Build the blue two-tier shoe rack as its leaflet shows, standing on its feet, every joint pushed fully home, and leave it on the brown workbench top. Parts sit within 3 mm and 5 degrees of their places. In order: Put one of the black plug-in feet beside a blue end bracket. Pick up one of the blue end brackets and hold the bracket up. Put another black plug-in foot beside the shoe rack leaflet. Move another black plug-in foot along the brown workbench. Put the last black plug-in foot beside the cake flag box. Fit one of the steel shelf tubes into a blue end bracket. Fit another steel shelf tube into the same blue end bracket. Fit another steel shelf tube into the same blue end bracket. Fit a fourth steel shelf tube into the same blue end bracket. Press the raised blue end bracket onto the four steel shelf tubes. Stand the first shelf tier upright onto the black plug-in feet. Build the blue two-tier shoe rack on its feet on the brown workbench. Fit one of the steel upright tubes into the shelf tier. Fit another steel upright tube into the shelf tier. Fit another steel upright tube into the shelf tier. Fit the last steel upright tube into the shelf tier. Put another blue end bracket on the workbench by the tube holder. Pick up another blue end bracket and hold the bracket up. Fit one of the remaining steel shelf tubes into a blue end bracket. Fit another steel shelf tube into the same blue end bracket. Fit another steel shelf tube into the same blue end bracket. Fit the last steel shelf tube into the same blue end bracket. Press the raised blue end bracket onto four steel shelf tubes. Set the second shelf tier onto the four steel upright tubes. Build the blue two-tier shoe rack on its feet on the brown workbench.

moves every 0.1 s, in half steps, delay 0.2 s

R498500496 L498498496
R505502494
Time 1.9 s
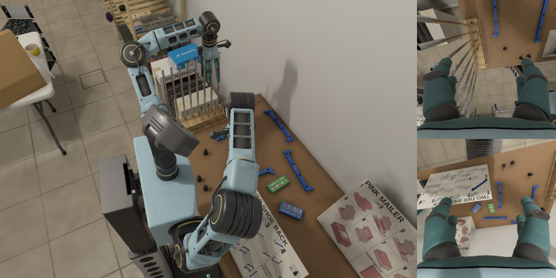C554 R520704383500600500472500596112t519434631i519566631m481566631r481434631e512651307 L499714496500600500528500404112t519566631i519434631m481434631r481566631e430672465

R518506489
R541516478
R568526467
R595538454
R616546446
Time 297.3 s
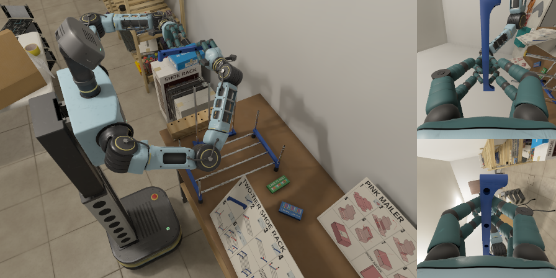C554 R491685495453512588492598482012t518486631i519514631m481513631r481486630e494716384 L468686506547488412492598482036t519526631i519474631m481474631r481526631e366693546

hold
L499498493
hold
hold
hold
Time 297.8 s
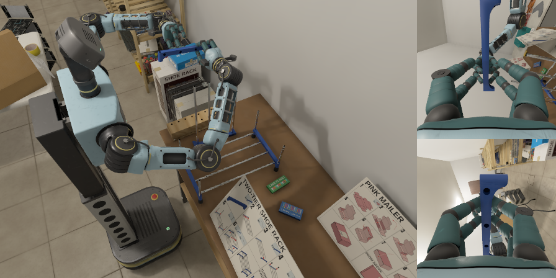C554 R492685495453512588492598482012t518486631i519514631m481513631r481486630e494716384 L468686506547488412492598482036t519526631i519474631m481474631r481526631e366693546

L503496490
L507494481
L515492465499500502500
L521490452
L526488444501500503500
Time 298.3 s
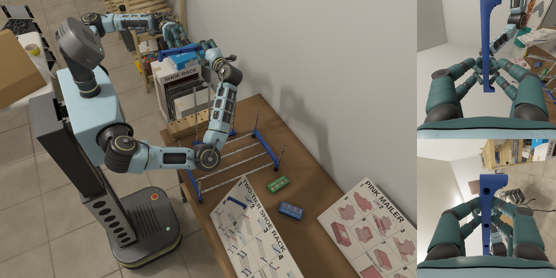C554 R492685495453512588492598482012t518486631i519514631m481513631r481486630e494716384 L470685503547488412492598482036t519526631i519474631m481474631r481526631e367693546

L527488440501500503500
L526490444
L522492451
L516494463
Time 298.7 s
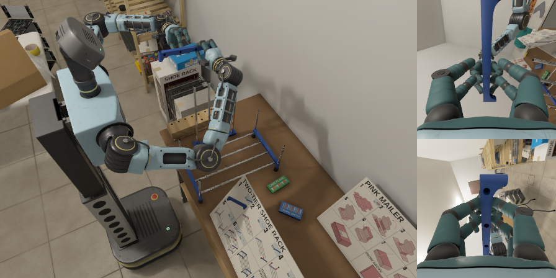C554 R492685495453512588492598482012t518486631i519514631m481513631r481486630e494716384 L475683494547489412490598482036t519526631i519474631m481474631r481526631e372692547

L510496476
L505496485
hold
L498498495
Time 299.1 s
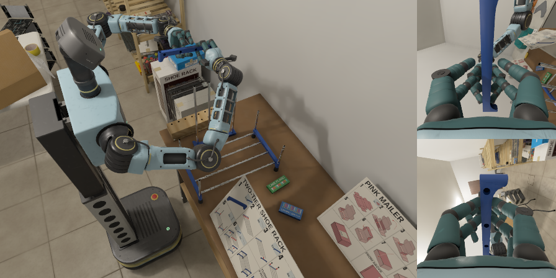C554 R492685495453512588492598482012t518486631i519514631m481513631r481486630e494716384 L477683490547489412490598482036t519526631i519474631m481474631r481526631e375692547

hold
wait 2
Lt500495500i500505500m500505500r500496500
L499500497
Lt500495500i500505500m500505500r500496500
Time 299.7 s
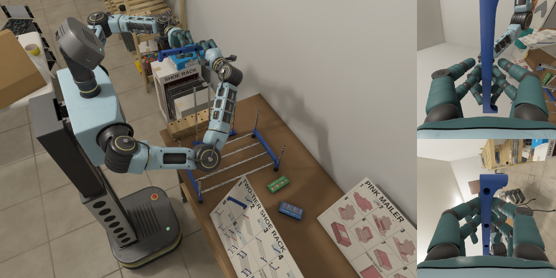C554 R492685495453512588492598482012t518486631i519514631m481513631r481486630e494716384 L477683490547489412490598482036t519526631i519474631m481474631r481526631e375692547

Lt500495500i500505500m500505500r500496500
Lt500495500i500505500m500505500r500496500
Lt500495500i500505500m500505500r500496500
Lt500495500i500505500m500505500r500496500
